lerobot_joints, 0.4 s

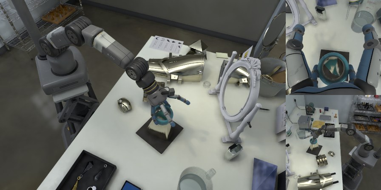R joints 60 50 59 1 28 136, 349 -565 194, 35 -58 -73, -86 12 -50, 126, tips 0 -81 118, 82 0 118, 0 68 124, -69 0 124. Torso joints 296. Camera 66 -910 865, 26 56 -78, 90 -43 -1
{"j1.pos": 60.0, "j2.pos": 49.6, "j3.pos": 59.2, "j4.pos": 1.0, "j5.pos": 28.4, "j6.pos": 136.1, "grip.pos": 100, "thumb_x.pos": 0.0, "thumb_y.pos": -81.4, "thumb_z.pos": 117.8, "index_x.pos": 81.9, "index_y.pos": 0.0, "index_z.pos": 117.6, "middle_x.pos": 0.0, "middle_y.pos": 67.8, "middle_z.pos": 124.0, "ring_x.pos": -68.5, "ring_y.pos": 0.0, "ring_z.pos": 123.7, "t1.pos": 295.6}

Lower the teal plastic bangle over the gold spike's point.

{"j1.pos": 60.0, "j2.pos": 48.0, "j3.pos": 58.5, "j4.pos": 0.9, "j5.pos": 30.8, "j6.pos": 136.3, "grip.pos": 100, "thumb_x.pos": 0.0, "thumb_y.pos": -85.2, "thumb_z.pos": 115.4, "index_x.pos": 84.5, "index_y.pos": 0.0, "index_z.pos": 116.0, "middle_x.pos": 0.0, "middle_y.pos": 68.3, "middle_z.pos": 124.1, "ring_x.pos": -67.2, "ring_y.pos": 0.0, "ring_z.pos": 124.0, "t1.pos": 295.6}
